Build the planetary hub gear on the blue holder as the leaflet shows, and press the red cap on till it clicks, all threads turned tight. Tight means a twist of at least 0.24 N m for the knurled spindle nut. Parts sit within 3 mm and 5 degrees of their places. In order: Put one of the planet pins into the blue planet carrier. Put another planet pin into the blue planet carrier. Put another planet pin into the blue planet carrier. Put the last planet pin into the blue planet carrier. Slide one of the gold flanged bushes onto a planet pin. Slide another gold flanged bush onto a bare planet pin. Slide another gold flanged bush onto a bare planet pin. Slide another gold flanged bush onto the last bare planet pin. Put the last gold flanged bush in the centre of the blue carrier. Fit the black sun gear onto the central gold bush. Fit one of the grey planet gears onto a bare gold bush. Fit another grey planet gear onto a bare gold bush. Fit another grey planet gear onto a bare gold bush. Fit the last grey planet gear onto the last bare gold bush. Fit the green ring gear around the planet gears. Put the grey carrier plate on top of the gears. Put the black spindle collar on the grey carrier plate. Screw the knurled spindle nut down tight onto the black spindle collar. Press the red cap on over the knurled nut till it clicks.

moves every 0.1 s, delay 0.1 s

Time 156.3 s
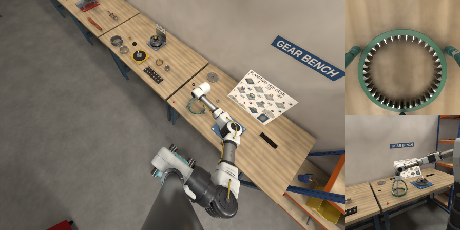C568 R560778391500600500599500514175t500401698i585549698m413550697e587687305

Ri497498501m504498502
Rt500501500i495497500
Rt500500501i495497501m505497501
Ri499500500m504498500
Rm500500499
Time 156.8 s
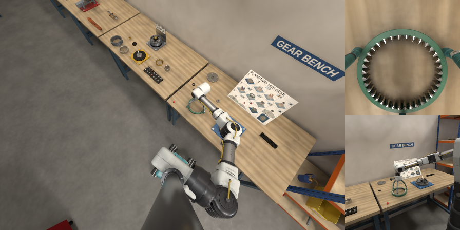C568 R560778391500600500599500514175t500404699i581546699m419546699e587688305

Rt500516504i481490505m515492505
R498499500t500530506i462478507m533481508
Rt500541506i448469505m549471507
R499498499i449468504m550471506
R500491499m550470506
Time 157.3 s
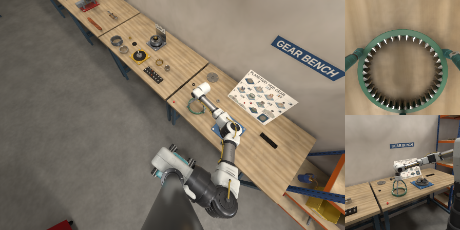C568 R560778391500600500599500514170t500409700i578547700m421547700e588687305

R502482497t500537506
R510467491m549470506
R518453483
R531446472e550478477
R540450463e556479469
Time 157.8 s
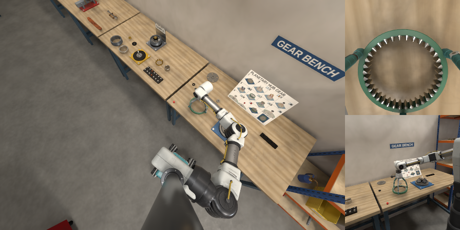C568 R563770387500600500599500514170t500409700i579546700m421547700e593685301

R548458457e556483463
R551465453e554485458
R552469453e551485454
R553471452e547485453
R552472452e543486451
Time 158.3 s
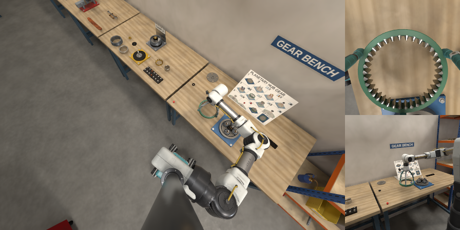C568 R582756371500600501599500514170t500409700i579546700m421547700e615679287

R552471453e539485450
R552471453e536483449
R552472452e532484449
R552474452e529485447
R552477452e525487447
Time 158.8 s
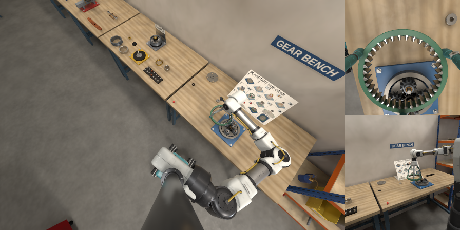C568 R603747352500600501599500514170t500409700i579546700m421547700e631673267

R552487452e522489444
R550500454e517495448
R539521463e510505459
R526537475e504513472
R513540487e499517487
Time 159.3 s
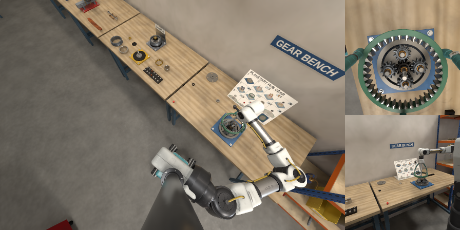C568 R622747336500600500599500514170t500409700i579546700m421547700e638670247

R505533495e498515495
R500519498e498510499
Re499505500
hold
hold
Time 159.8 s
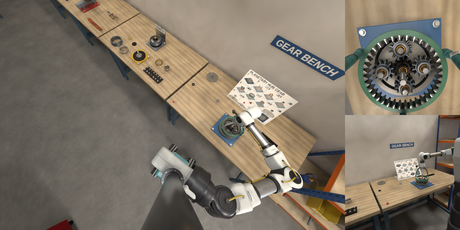C568 R624759334500600500599500514170t500409700i579546700m421547700e638676243

Rt500536506m550471506
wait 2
R498497500
R498498500501501499500
R498500500
R498501500
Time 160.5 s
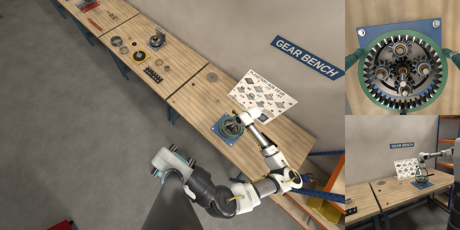C568 R624760334500600500599500513170t500409700i579546699m422547700e638676243

R499502499500500500500
R499502500
R499502500
R498502499
R498502499
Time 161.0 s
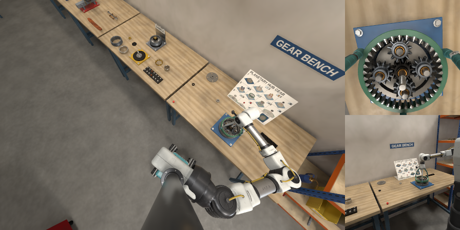C568 R625763334500600500599500513170t500409700i579546699m422547700e637678243

R498502499
R498502500
R498502500
R498502500
R498501499
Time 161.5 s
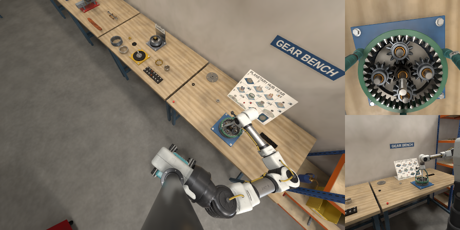C568 R625766334500600500599500513170t500409700i579546699m422547700e637679243

R498501499
R498502500t501536505i449470504m550470505
R498502500e500500501
R498502500e500500501
Re500499501
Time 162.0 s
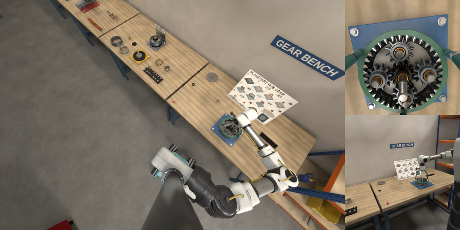C568 R624768334500600500599500513170t500409700i579547699m422547700e637680244

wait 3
Rt501535506m550470506
hold
R499499499t501526506i462477506m538478507
Rt500509503i487492504m513493504
R499497499t500499500i501500500m500501500
